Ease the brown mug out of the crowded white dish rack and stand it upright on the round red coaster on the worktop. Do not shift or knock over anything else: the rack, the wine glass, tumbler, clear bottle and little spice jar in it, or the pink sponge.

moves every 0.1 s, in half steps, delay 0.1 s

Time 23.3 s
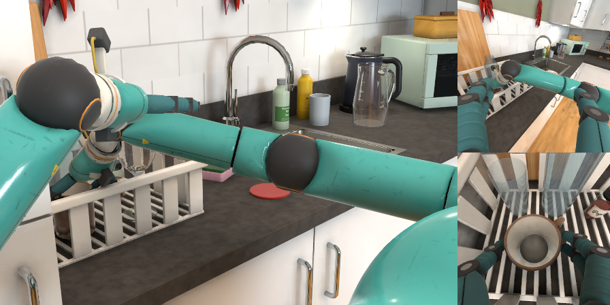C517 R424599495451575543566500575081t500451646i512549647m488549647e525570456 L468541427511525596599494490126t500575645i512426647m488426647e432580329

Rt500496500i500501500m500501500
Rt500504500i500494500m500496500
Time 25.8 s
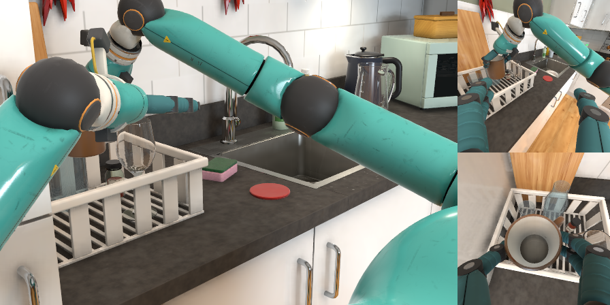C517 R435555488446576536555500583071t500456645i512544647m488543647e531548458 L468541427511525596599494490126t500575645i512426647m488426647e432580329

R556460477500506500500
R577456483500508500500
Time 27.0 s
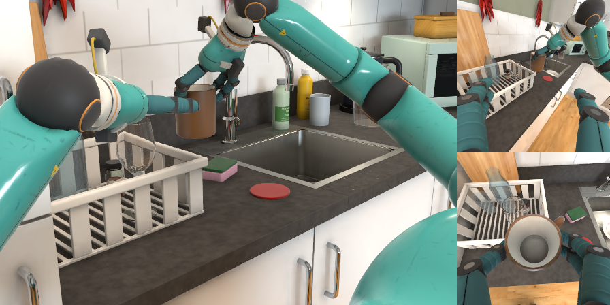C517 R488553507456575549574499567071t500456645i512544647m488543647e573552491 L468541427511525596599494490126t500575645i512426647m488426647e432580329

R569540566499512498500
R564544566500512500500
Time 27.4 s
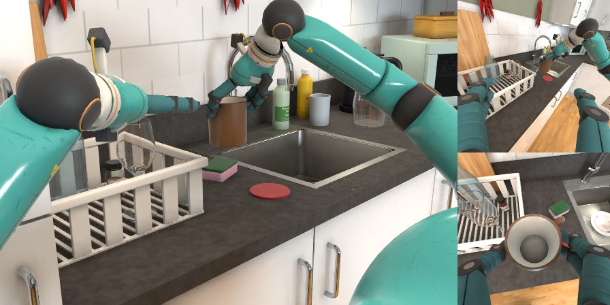C517 R503563521461575553580499560071t500456645i512544647m488543647e588559495 L468541427511525596599494490126t500575645i512426647m488426647e432580329

R555552567499510498500
R553556566500510500500
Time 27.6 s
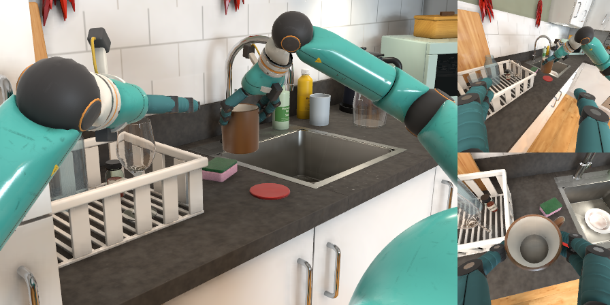C517 R509569529464576554582498557071t500456645i512544647m488543647e595561496 L468541427511525596599494490126t500575645i512426647m488426647e432580329

R550562566500508500500
R545566562e552534501
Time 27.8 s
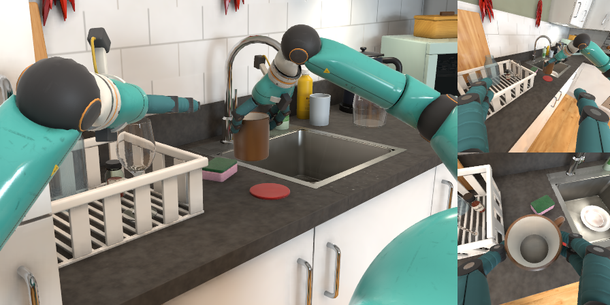C517 R514576536466576555584498554071t500456645i512544647m488543647e601564497 L468541427511525596599494490126t500575645i512426647m488426647e432580329

R541568559
R534570552
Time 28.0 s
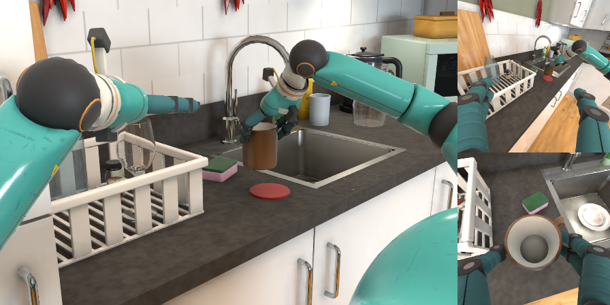C517 R519584542466576555584498554071t500456645i512544647m488543647e606568497 L468541427511525596599494490126t500575645i512426647m488426647e432580329

R528564542
R517556527
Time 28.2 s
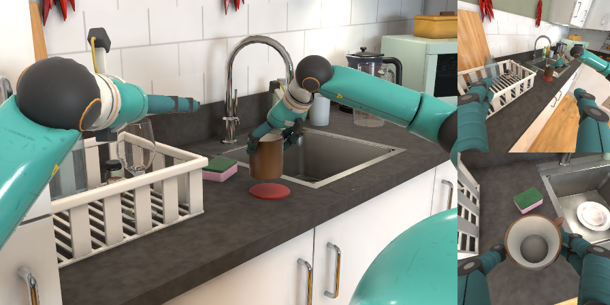C517 R522591547466576555584498554071t500456645i512544647m488543647e610570496 L468541427511525596599494490126t500575645i512426647m488426647e432580329

R509542515
R503530505
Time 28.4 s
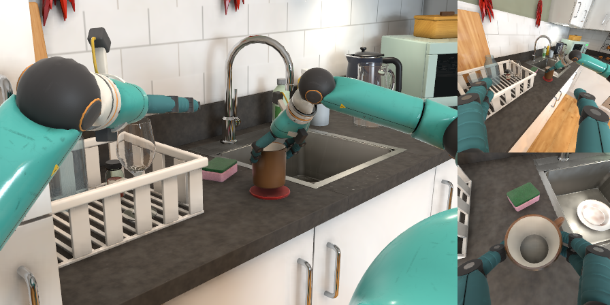C517 R523596549466576556584498554071t500456645i512544647m488543647e612572496 L468541427511525596599494490126t500575645i512426647m488426647e432580329

R503520501
R502512499
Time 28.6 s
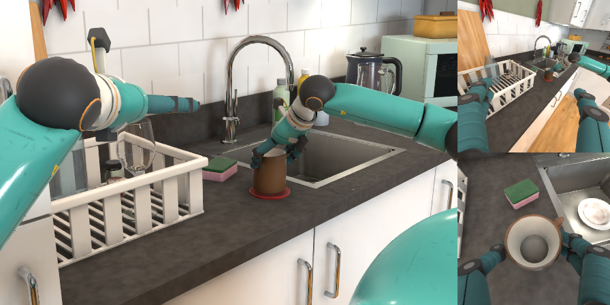C517 R523598550466576556584498554071t500456645i512544647m488543647e612573496 L468541427511525596599494490126t500575645i512426647m488426647e432580329

R500506500
R500506500
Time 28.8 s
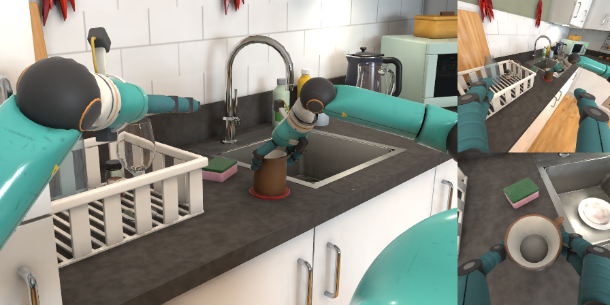C517 R523599550466575556584498554071t500456645i512544647m488543647e613573496 L468541427511525596599494490126t500575645i512426647m488426647e432580329

R500506500
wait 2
R500504500t500513499i500488499m500489499
R500500500t500501500i500500501m500500501
Rt500499500i500502500m500502500
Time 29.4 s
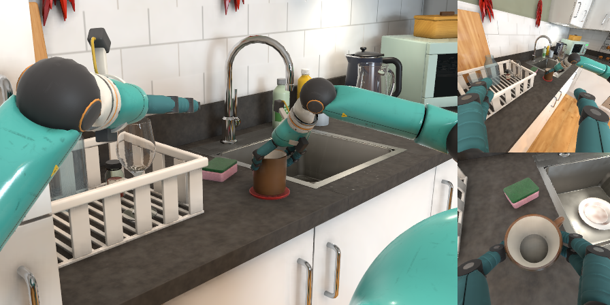C517 R523599550466576556584498554072t500455645i512545647m488544647e613573496 L468541427511525596599494490126t500575645i512426647m488426647e432580329

R500498500t500498500i500503500m500503500
R502496499t500497500i500503500m500503500
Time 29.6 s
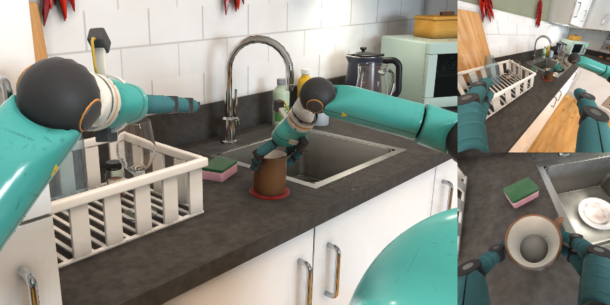C517 R523598550466576556584498554076t500453645i512547647m488545647e612573496 L468541427511525596599494490126t500575645i512426647m488426647e432580329

R502492496t500492500i500507500m500507500
R505480490t500486500i500515500m500515500
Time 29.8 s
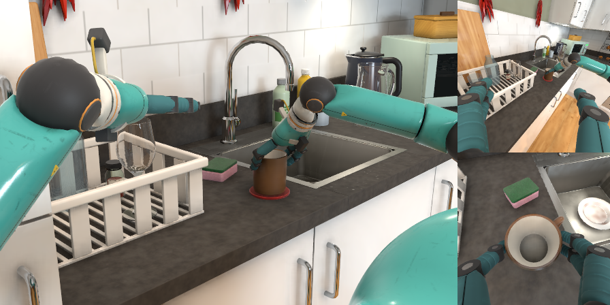C517 R523598549466576556584498554081t500450645i512549647m488548647e613572496 L468541427511525596599494490126t500575645i512426647m488426647e432580329

R510466482m500515499
R518446472t500490500i500509499m500510499
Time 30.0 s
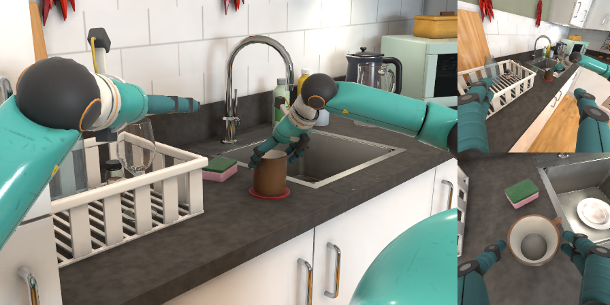C517 R524594547466576556584498554101t500441645i512559647m488558647e614571496 L468541427511525596599494490126t500575645i512426647m488426647e432580329

R524432462
R528424454m500502500
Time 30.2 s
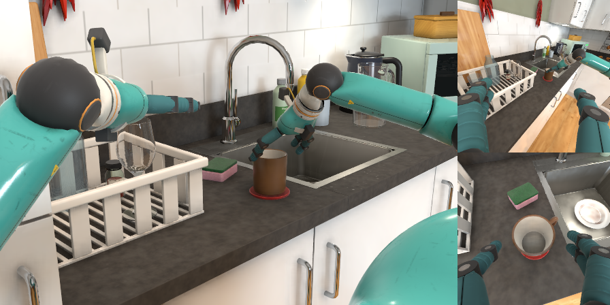C517 R527587543466576556584498554108t500437645i512562647m488562646e616568495 L468541427511525596599494490126t500575645i512426647m488426647e432580329

R529422452
R528428454
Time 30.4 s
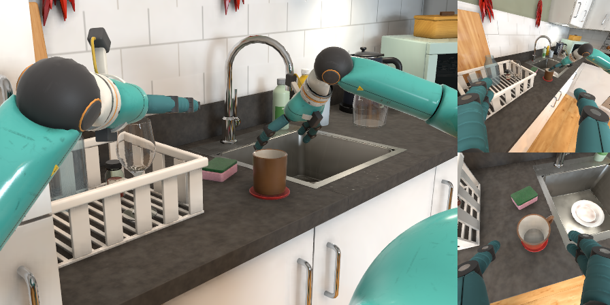C517 R530578538466575556584498554110t500436645i512563646m488563646e618564494 L468541427511525596599494490126t500575645i512426647m488426647e432580329

R525438461
R517456473
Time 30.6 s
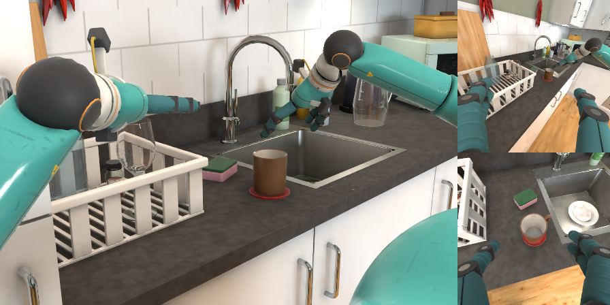C517 R533571533466575556584498554110t500435645i512563646m488563646e619562493 L468541427511525596599494490126t500575645i512426647m488426647e432580329

R509474485
R505490492
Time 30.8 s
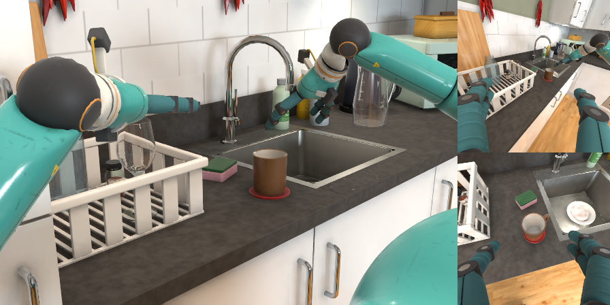C517 R534568531466576556584498554110t500435645i512563646m488563646e619560493 L468541427511525596599494490126t500575645i512426647m488426647e432580329

hold
hold
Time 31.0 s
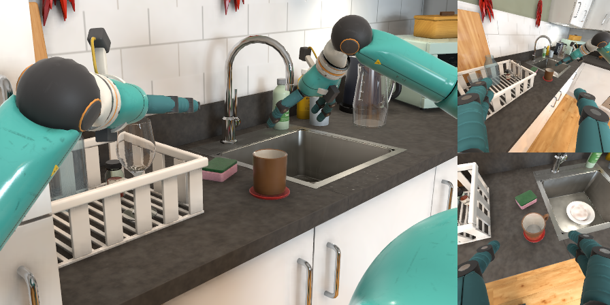C517 R534568531466576556584498554110t500435645i512563646m488563646e619560493 L468541427511525596599494490126t500575645i512426647m488426647e432580329

hold
hold
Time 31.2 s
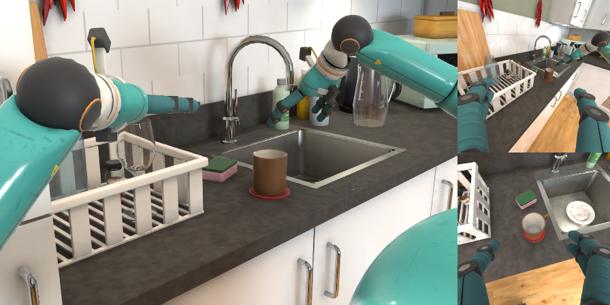C517 R534568531466576556584498554110t500435645i512563646m488563646e619560493 L468541427511525596599494490126t500575645i512426647m488426647e432580329

hold
hold
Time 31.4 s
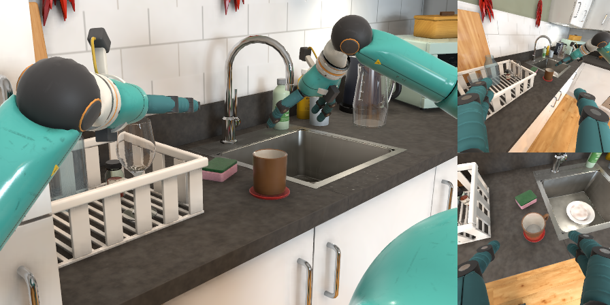C517 R534568531466576556584498554110t500435645i512563646m488563646e619560493 L468541427511525596599494490126t500575645i512426647m488426647e432580329

hold
hold
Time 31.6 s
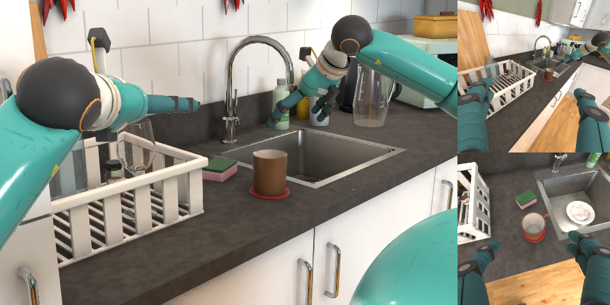C517 R534568531466576556584498554110t500435645i512563646m488563646e619560493 L468541427511525596599494490126t500575645i512426647m488426647e432580329

hold
hold
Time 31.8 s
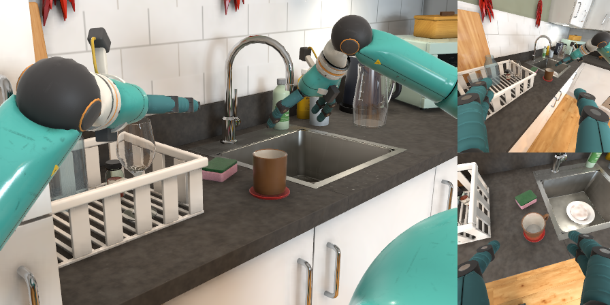C517 R534568531466576556584498554110t500435645i512563646m488563646e619560493 L468541427511525596599494490126t500575645i512426647m488426647e432580329

done
